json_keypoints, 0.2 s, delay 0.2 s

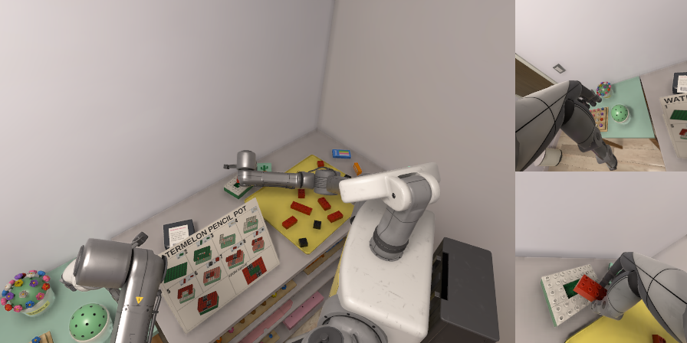R 643 -486 880, 0 0 -100, 34 -94 0, 14, tips 15 30 134, 16 71 135, 7 49 67, -11 47 60. L 607 296 1239, 0 0 -100, -100 0 0, 104, tips 9 10 133, 25 -112 135, 6 -113 135, -11 -113 131. Base. Camera 138 456 1913, 32 -66 -68, -91 -42 -1
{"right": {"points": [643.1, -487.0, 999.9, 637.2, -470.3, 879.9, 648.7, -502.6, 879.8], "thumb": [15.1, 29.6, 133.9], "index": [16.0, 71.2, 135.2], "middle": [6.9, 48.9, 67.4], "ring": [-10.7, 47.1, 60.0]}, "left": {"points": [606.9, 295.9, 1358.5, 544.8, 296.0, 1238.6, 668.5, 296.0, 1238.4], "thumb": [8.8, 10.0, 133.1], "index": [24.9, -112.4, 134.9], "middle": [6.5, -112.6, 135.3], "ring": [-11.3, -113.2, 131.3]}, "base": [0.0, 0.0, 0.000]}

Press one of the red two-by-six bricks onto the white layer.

{"right": {"points": [673.4, -461.5, 1001.7, 672.4, -451.9, 881.7, 673.3, -471.9, 881.7], "thumb": [14.1, 53.6, 125.9], "index": [20.0, 46.3, 126.2], "middle": [6.9, 48.5, 67.7], "ring": [-10.6, 46.5, 60.3]}, "left": {"points": [607.0, 296.0, 1358.2, 544.8, 296.0, 1238.5, 668.5, 296.0, 1238.0]}}
